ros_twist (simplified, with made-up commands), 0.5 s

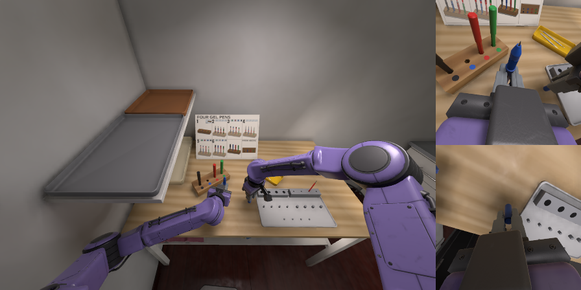R 523 -129 831, 1 0 -100, 62 -78 0, 16. L 545 3 872, 84 -21 -50, -24 -97 0, 11. Base. Camera 135 6 1492, 76 5 -65, 7 -100 0

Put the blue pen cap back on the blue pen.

right_twist: {linear: {x: 0.000, y: 0.007, z: 0.251}, angular: {x: 0.00, y: 0.00, z: 0.02}}
right_gripper: {position: 0.000}
left_twist: {linear: {x: 0.000, y: 0.000, z: 0.000}, angular: {x: 0.00, y: 0.00, z: 0.00}}
left_gripper: {position: 0.000}
cmd_vel: {linear: {x: 0.000, y: 0.000}, angular: {z: 0.000}}
